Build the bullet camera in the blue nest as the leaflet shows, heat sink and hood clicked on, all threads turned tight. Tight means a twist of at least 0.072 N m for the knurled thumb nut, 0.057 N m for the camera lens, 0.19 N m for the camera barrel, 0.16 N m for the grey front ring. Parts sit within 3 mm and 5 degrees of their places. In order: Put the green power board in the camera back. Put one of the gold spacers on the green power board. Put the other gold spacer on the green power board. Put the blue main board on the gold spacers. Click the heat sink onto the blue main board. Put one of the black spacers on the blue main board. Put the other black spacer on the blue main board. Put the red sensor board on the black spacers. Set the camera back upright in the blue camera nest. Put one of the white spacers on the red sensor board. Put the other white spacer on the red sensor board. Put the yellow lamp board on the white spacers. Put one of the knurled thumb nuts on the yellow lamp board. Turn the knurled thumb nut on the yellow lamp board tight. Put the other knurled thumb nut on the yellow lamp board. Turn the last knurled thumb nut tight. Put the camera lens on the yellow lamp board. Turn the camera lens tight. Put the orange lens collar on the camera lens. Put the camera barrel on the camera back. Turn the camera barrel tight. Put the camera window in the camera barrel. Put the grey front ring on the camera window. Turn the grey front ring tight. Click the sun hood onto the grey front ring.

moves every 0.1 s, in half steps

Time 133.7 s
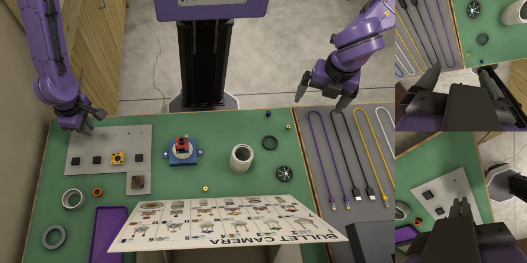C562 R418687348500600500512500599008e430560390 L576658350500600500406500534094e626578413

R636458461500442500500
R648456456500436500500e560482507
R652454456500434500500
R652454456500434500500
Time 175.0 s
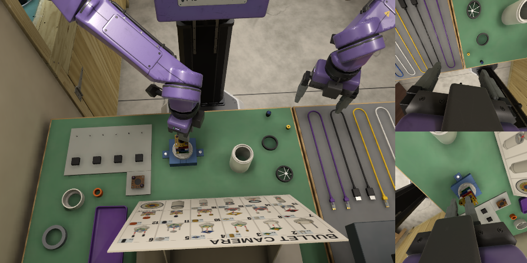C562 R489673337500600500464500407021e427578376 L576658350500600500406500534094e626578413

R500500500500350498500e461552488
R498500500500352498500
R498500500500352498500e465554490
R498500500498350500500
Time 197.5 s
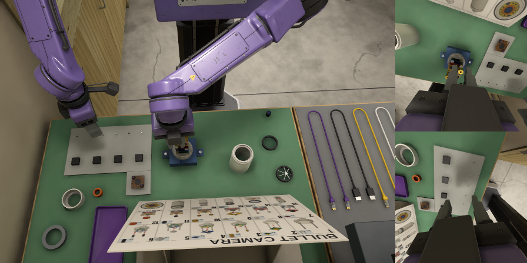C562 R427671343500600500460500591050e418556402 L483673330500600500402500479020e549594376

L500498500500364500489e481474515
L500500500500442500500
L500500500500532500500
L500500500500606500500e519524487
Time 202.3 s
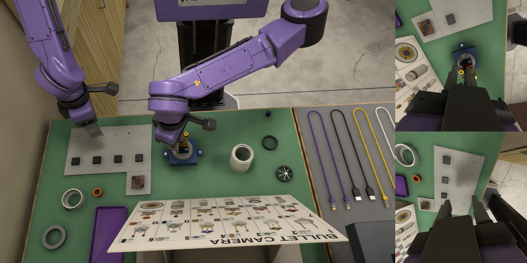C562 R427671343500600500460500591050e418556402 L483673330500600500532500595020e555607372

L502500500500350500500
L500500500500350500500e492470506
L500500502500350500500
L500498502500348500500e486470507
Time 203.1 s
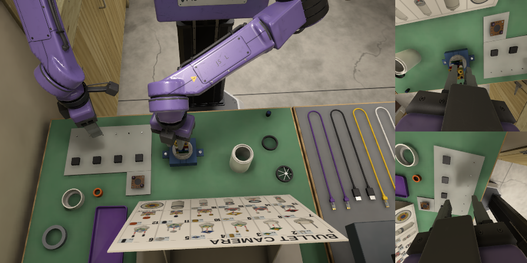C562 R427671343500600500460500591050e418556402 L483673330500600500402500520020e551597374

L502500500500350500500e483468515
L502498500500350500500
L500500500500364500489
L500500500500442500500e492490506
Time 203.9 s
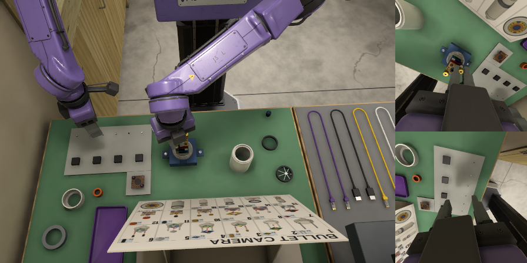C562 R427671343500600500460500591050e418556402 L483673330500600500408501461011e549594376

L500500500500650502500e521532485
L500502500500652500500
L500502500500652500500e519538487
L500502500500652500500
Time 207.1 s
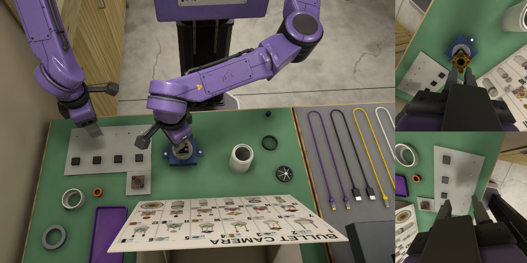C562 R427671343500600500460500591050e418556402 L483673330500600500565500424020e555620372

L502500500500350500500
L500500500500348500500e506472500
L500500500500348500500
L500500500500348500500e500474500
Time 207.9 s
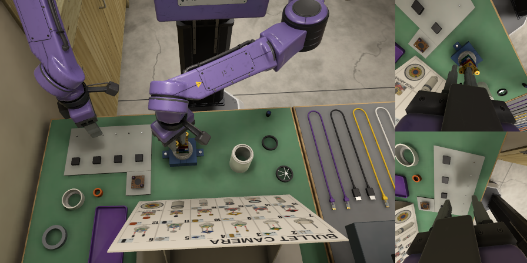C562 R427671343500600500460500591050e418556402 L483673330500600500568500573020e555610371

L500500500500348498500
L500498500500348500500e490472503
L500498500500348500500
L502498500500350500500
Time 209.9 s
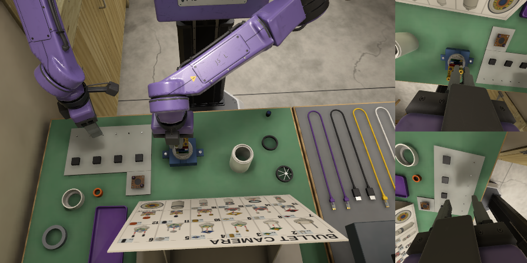C562 R427671343500600500460500591050e418556402 L483673330500600500401500512011e550596375

L500500500500652500500
L500500500500652500500e519538489
L500500500500652500500
L500500500502650500500
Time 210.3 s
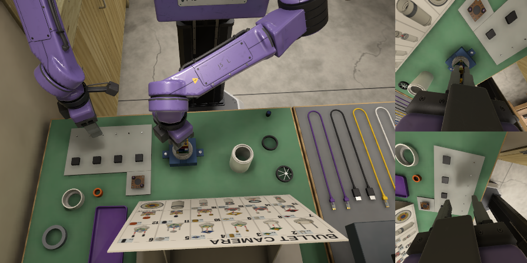C562 R427671343500600500460500591050e418556402 L483673330500600500443500583011e553602373

L500500500502650500500e512536495
L500500500500650500500
L500500500500652502500e510538493
L502500500500652502500
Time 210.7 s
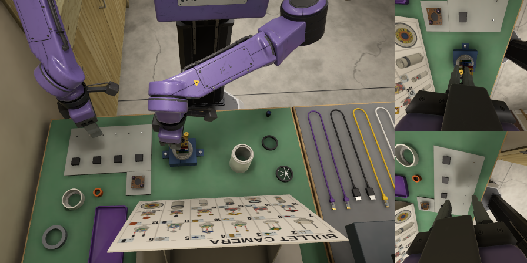C562 R427671343500600500460500591050e418556402 L483673330500600500524500597011e554607372

L502500500500652500500e506538496
L500500500500650500500
L500502500500650500500
L500500500500650500500e500532500
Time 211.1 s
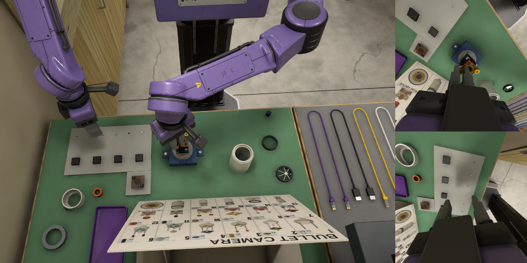C562 R427671343500600500460500591050e418556402 L483673330500600501588499547010e555613371

L500500500500652502500
L500500500500652502500
L500500500500652502500e502532502
L500500500500650500500
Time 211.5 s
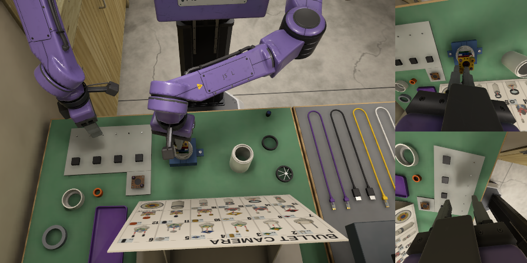C562 R427671343500600500460500591050e418556402 L483673330500600501597500475010e555617372

L500500500500650500500
L500502500500652500500e496528504
L500500500500644500500
L500500500500604500500
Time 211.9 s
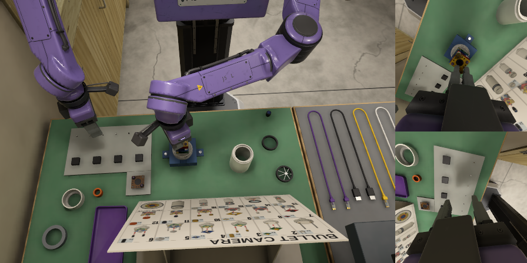C562 R427671343500600500460500591050e418556402 L483673330500600500537500407010e555622372

L500500500500560500500
hold
hold
hold
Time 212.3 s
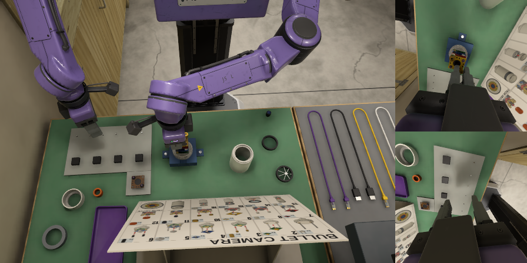C562 R427671343500600500460500591050e418556402 L483673330501600500512500401010e555623372

hold
L500500500500452500510e502496500
L500498500500406500500
L500498500500366500500e504482498
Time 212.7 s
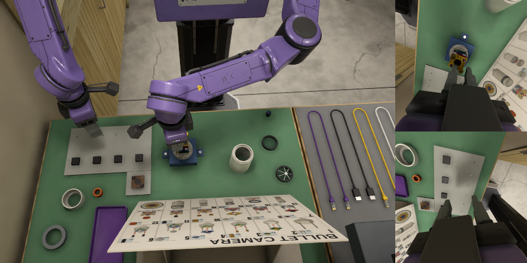C562 R427671343500600500460500591050e418556402 L483673330501600500531500405020e555622372

L500498500500354500500
L500500502500350500500e504478498
L500500500500350500500
L500500500500348500500e500476498
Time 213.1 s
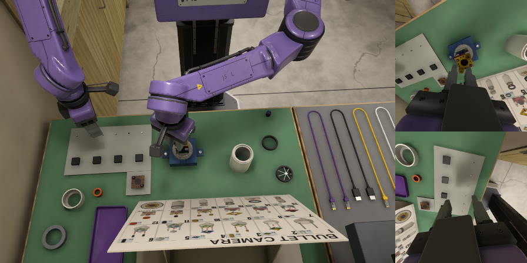C562 R427671343500600500460500591050e418556402 L483673330500600501586500448020e555618372

L500498500500348500500
L502498500500348500500
L502500500500350500500e498470498
L502500500500350498500
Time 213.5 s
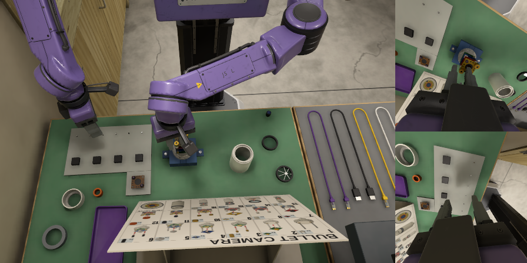C562 R427671343500600500460500591050e418556402 L483673330500600500592500540020e556613371

L500500500500350498500e498474504
L500498500500348498500
L500500502500348500500e496472502
L500498500500348500500
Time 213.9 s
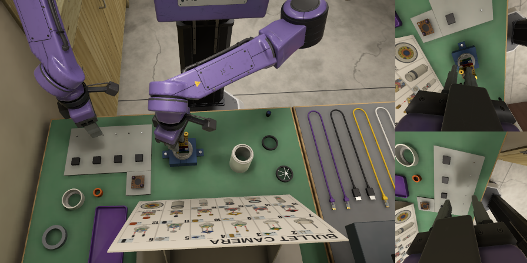C562 R427671343500600500460500591050e418556402 L483673330500600500532500595020e555608372

L500500500500348500500e492470504
L500500500500350500500
L500500500500350500500e490468507
L500498500500350500500
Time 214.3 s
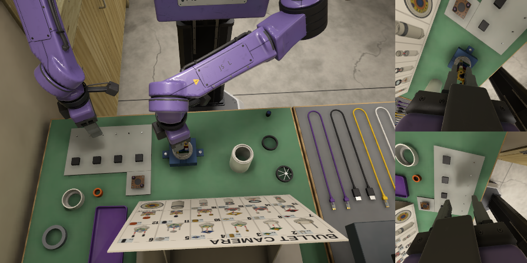C562 R427671343500600500460500591050e418556402 L483673330500600500460500591020e553603373

L500498502500348500500e486468509
L500500502500348500500
L502500500500348500500
L502498500500350500500e483470511
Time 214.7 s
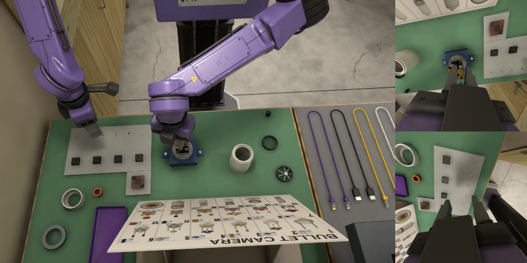C562 R427671343500600500460500591050e418556402 L483673330500600500402500520020e551597374

L500498500500350500500
L500498500500350500500
L500500500500364500479e479476513
L500500500500444500500
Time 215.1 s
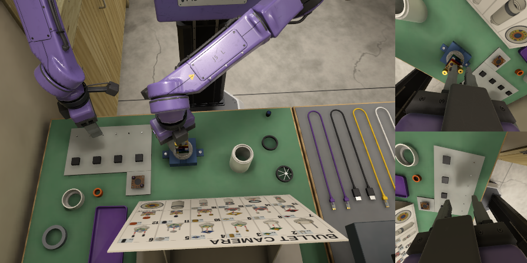C562 R427671343500600500460500591050e418556402 L483673330500600500419500442011e547592377

L500500500500536500500
L500500500500610500500e517524487
L502502500500644500500
L502502500500654500500
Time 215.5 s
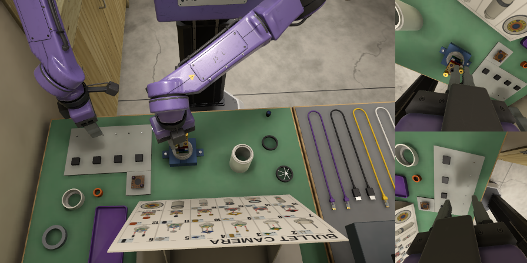C562 R427671343500600500460500591050e418556402 L483673330500600500404500473011e549594376

L502502500502656500500e521538485
L500502500502656500500
L500502500502658500500e515542487
L500502500500658500500
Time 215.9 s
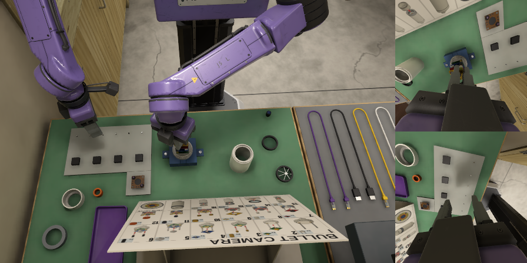C562 R427671343500600500460500591050e418556402 L483673330500600500418500557011e552600373

L500502500500658500500e516540491
L500502500500656502500
L500502500500656500500
L500502500500656500500e512536495
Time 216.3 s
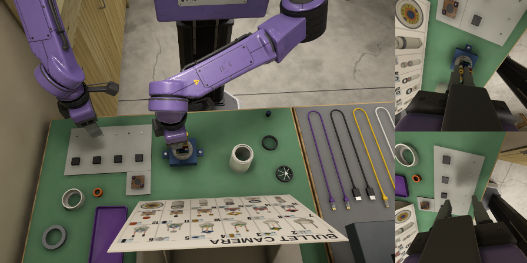C562 R427671343500600500460500591050e418556402 L483673330500600500480500598011e554605372

L500502500500658500500
L500502500500658500500e506536496
L500502500502658500500
Re500500500 L500502500502656500500e504536498
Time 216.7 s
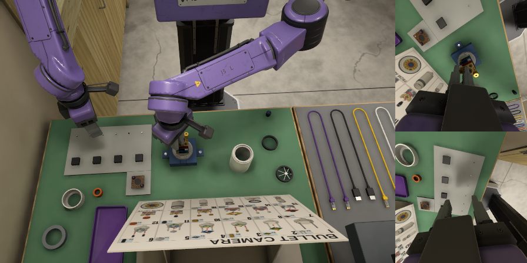C562 R427671343500600500460500591050e418556402 L483673330501600500571500571011e555611372

L500502500502656502500
L500502500500656502500e506538500
L500502500500654502500
L500500500500640500500e500530502
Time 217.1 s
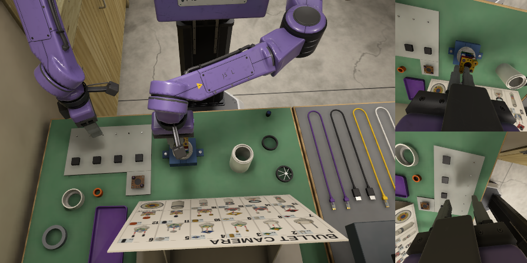C562 R427671343500600500460500591050e418556402 L483673330500600500600500492011e556616371

L500500500500622500500
L500500500500608500500
L500500500500596500500e498518502
L500500500500568500500
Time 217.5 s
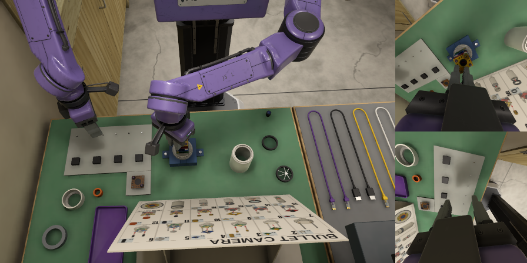C562 R427671343500600500460500591050e418556402 L483673330500600500579500438011e555619372

L500500500500538500500
hold
hold
L500500500500502500500
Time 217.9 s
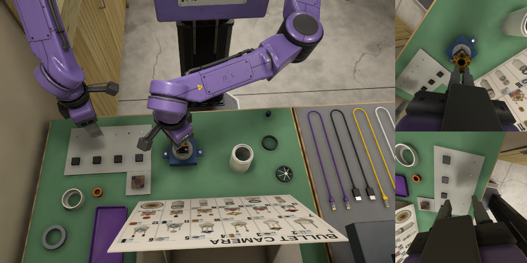C562 R427671343500600500460500591050e418556402 L483673330500600500563500422011e555620372

hold
hold
L500500500500500500510
L500500500500500500508
hold
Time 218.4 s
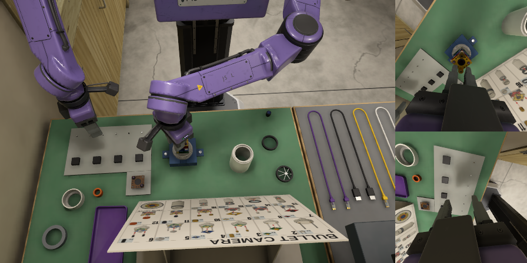C562 R427671343500600500460500591050e418556402 L483673330500600500562500422019e555620372

hold
L504492502500498500510
L508474506500496500500
L525466513500478500500
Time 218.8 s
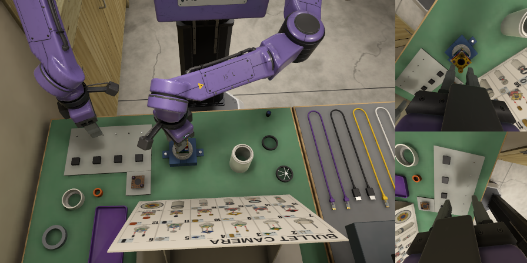C562 R427671343500600500460500591050e418556402 L483671330500600500563500423029e556620372

L545470524500450500500e561476489
L574484534500416500500e596480489
L599500547500390500500e622474494
L617516556500372500500e638472503
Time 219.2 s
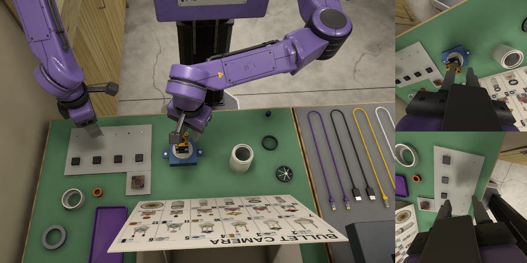C562 R427671343500600500460500591050e418556402 L495669336500600499591500458029e569616370

L627532563502364500500e643474513
L630542565502360500500e642474527
L630546565502358500500e632476535
L628548565502358500500e624478544
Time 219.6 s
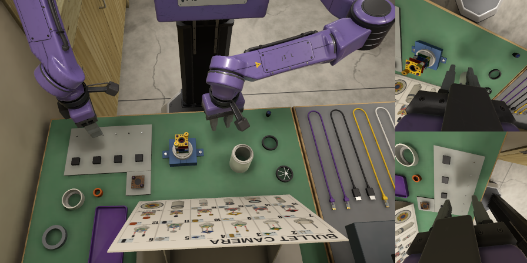C562 R427671343500600500460500591050e417556402 L515675346500600499594501534029e592612373

L627548563502358500500e619482552
L628550565502358500500e613482560
L630550565502358500500e612488570
L625548564502360500500e602494575
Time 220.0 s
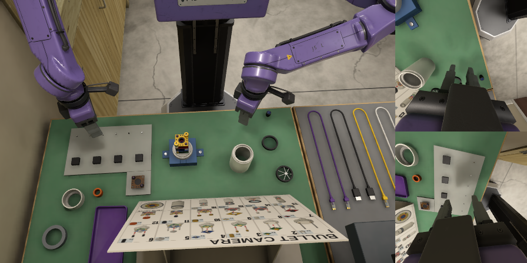C562 R427671343500600500460500591050e418556402 L536683356500600499543501590029e611609382

L621546560502366500500e596498581
L605542555502382500500e582504578
L584534544502404500500e564504567
L558522531502434500500e541506548
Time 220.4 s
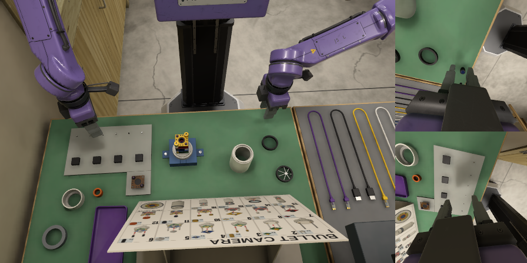C562 R427671343500600500460500591050e418556402 L552689364499600500480500598029e625609395

Le521506527
hold
L504502502500496498500
hold
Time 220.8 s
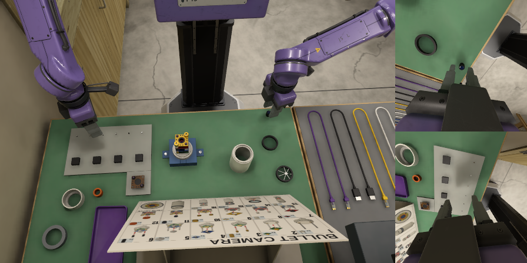C562 R427671343500600500460500591050e418557402 L555690366500600500470500595029e628610399

hold
L500500500
L500502500
L498510500
L496520502
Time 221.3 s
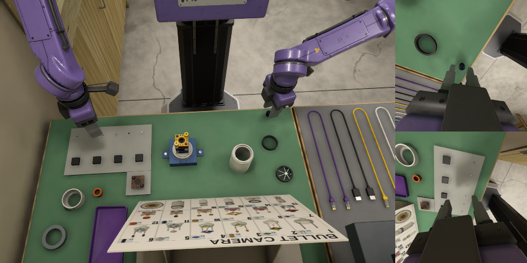C562 R427671343500600500460500591050e418557402 L555691366500600500470500595029e628610398

L496522502
L498520502
hold
hold
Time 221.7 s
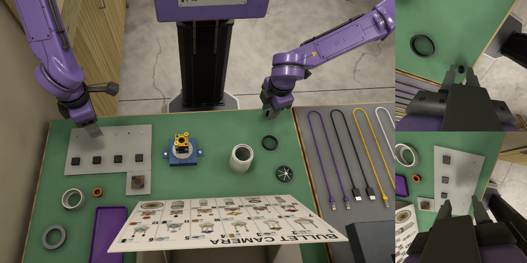C562 R427671343500600500460500591050e418557402 L554694366500600500470500595029e627611397

hold
hold
L500500500500500500482
hold
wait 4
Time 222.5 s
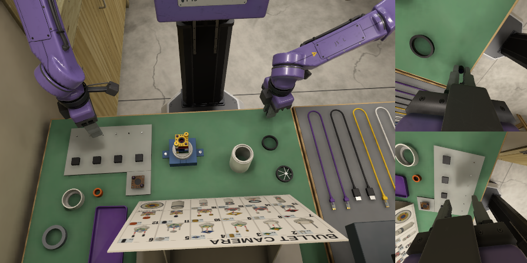C562 R427671343500600500460500591050e418557402 L554694366500600500470500595014e627611397

hold
hold
L500500500500500500496
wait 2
L500490500
L498480500
L492464498500492500500
L482454493500482500500
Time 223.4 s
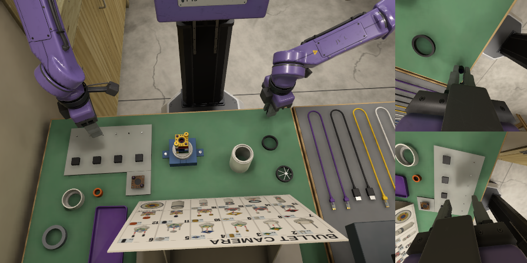C562 R427671343500600500460500591050e418557402 L554692366500600500469500595013e627610398

L457452480500454500500
L430454468500426500500e443464443
L406454455500396500500e418460426
L389454448500380500500e400450423
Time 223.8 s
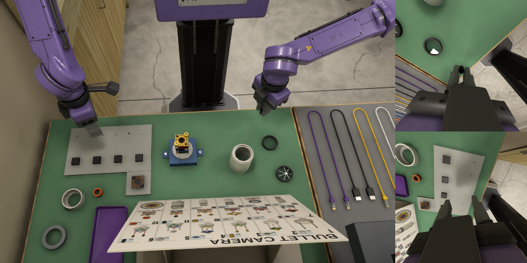C562 R427670343500600500460500591050e418556402 L545684362501600500439500579013e620604390

L379452444500370502500e386444428
L377452442498366502500e379440438
L375450442498364502500e373440451
L375450442498364500500e368442461
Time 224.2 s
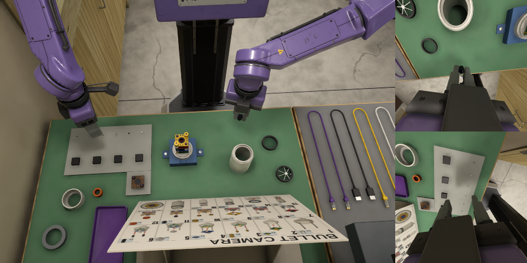C562 R427671343500600500460500591050e418556402 L526676352501600500402501518013e600595379

L375450442500362502500e364446473
L375450442498364502500e363452483
L375454442498364502500e359460493
L377456442498366500500e356472502
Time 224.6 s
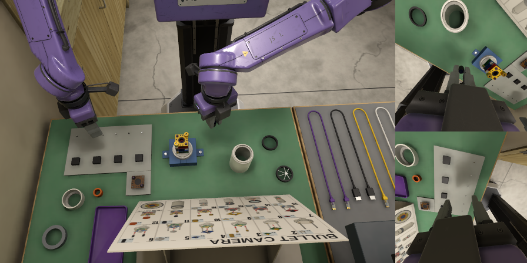C562 R427671343500600500460500591050e418556402 L506669343501600501416501446013e578587375

L387470448498376500500e366486507
L401486453498392502500e382502510
L428502466498420502500e412510509
L453512476498446502500e442516505
